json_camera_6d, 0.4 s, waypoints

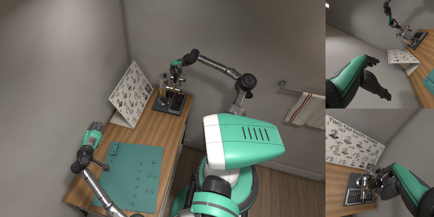R 84 -220 1439, -2 64 77, -74 -53 42, 16, tips 13 29 124, 24 64 126, 0 57 123, -10 43 56, -22 41 51. L -323 139 1084, -26 2 97, -40 91 -13, 96, tips 15 12 123, 21 -106 124, 4 -106 125, -13 -107 122, -28 -104 102. Base. Camera 2084, 2 -65 -76
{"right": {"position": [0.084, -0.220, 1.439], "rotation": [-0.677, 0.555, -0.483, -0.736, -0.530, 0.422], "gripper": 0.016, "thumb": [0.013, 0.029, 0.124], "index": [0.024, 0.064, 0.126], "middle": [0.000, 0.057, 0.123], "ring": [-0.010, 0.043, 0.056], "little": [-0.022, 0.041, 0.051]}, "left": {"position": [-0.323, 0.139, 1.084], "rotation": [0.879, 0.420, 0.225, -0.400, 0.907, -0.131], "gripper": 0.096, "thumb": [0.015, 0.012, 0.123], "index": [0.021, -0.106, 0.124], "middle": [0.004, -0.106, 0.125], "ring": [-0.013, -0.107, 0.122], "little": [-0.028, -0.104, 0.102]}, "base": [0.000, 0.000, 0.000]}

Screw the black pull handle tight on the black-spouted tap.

{"right": {"position": [0.083, -0.221, 1.439], "rotation": [-0.778, 0.472, -0.415, -0.628, -0.606, 0.489], "gripper": 0.001, "thumb": [0.023, 0.069, 0.104], "index": [0.020, 0.041, 0.116], "middle": [0.005, 0.047, 0.117], "ring": [-0.011, 0.043, 0.055], "little": [-0.021, 0.041, 0.051]}, "left": {"position": [-0.323, 0.139, 1.084], "rotation": [0.879, 0.420, 0.225, -0.400, 0.907, -0.131], "gripper": 0.096, "thumb": [0.015, 0.012, 0.123], "index": [0.021, -0.106, 0.124], "middle": [0.004, -0.106, 0.125], "ring": [-0.013, -0.107, 0.122], "little": [-0.028, -0.104, 0.102]}, "base": [0.000, 0.000, 0.000]}
